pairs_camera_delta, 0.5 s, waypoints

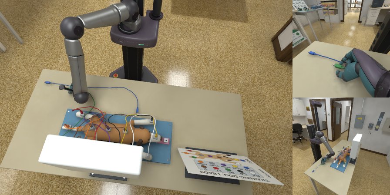R -485 -54 1179, -65 28 70, 9 -89 44, 12, tips 15 28 124, 15 66 126, 7 43 74, -10 40 66, -21 39 60. Base. Camera 1079, 5 -44 -90

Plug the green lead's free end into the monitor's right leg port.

position x=+0 y=+2 z=+5 rotation rx=+0.0 ry=+0.0 rz=+0.0 grip=-4 thumb thumb_x=+1 thumb_y=+5 thumb_z=+0 index index_x=+0 index_y=-5 index_z=-1 middle middle_x=+0 middle_y=+0 middle_z=+0 ring ring_x=+0 ring_y=+0 ring_z=+0 little little_x=+0 little_y=+0 little_z=+0 | base forward=+0 left=+0 turn_left=+0.0
